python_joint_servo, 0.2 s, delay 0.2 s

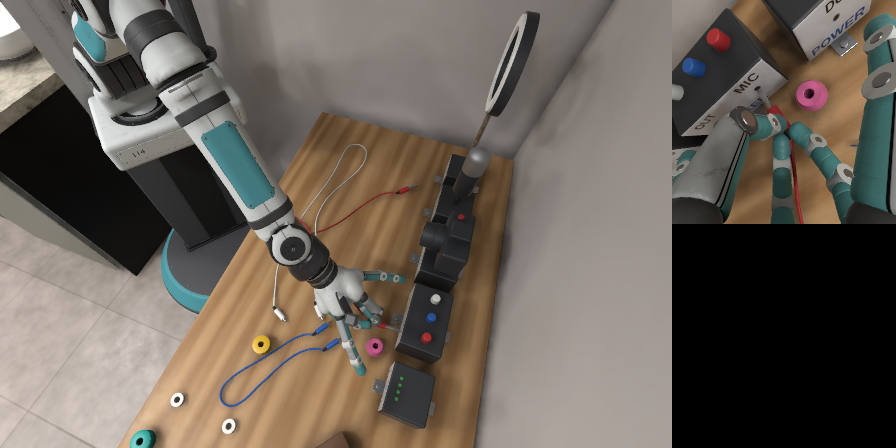R joints -14 43 99 106 12 59, 736 219 51, 57 35 -74, -63 -40 -67, 7, tips 0 -9 144, 98 -32 141, 9 8 146, -10 9 146, -98 -32 141. Torso joints 661. Camera 868 65 719, -46 27 -85, 51 86 -1
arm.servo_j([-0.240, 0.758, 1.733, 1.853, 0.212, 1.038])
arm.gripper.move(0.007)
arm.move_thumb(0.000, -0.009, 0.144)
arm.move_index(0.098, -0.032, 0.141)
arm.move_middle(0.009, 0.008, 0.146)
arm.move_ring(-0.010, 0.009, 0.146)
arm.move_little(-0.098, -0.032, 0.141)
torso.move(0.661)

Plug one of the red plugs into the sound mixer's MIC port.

arm.servo_j([-0.225, 0.774, 1.742, 2.043, 0.302, 0.809])
arm.gripper.move(0.000)
arm.move_index(0.098, -0.032, 0.140)
arm.move_middle(0.005, 0.007, 0.145)
arm.move_ring(-0.006, 0.008, 0.145)
